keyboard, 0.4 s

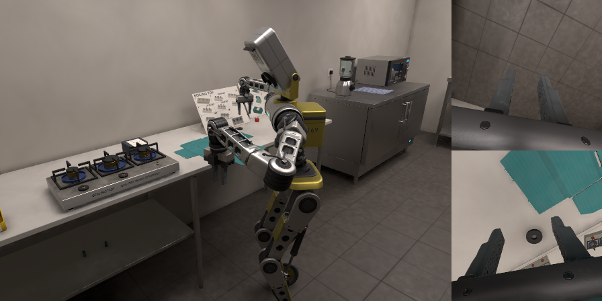R 112 550 2042, -1 100 4, -95 0 -30, 62. L -37 539 1044, 0 100 0, 78 0 -63, 30. Base. Camera 702, -1 37 93, 100 3 0

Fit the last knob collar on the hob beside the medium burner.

R> a12 f32 w41 i9 e11 j2
